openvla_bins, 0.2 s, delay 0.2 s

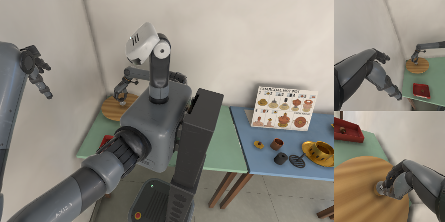R -337 -92 1256, -4 73 68, -85 33 -41, 25, tips 17 26 123, 25 68 124, 6 68 124, -14 43 56. L -369 -92 509, 8 49 87, 46 76 -46, 96, tips 17 13 122, 29 -106 123, 6 -107 125, -18 -107 121. Base. Camera 1678, 5 -73 -68

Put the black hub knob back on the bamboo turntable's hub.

127 131 131 128 128 128 27 128 128 128 128 128 128 128 128 128 128 128 128 128 128 128 128 128 128 255 128 128 128 128 128 128 128 128 128 128 128 128 128 128 128
